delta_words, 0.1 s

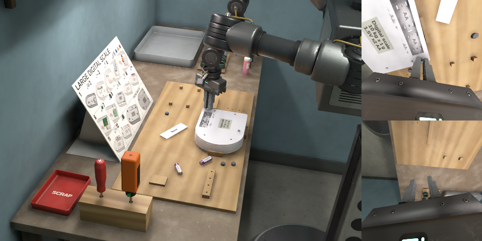R 238 736 1700, -1 99 14, -99 0 -12, 30. L 147 860 1479, 0 100 0, -73 0 68, 8. Base. Camera 936, 3 53 85, 100 -5 0

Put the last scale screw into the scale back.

R right 0 L right 1 down 3 tipaway 0 close 8 B500500500
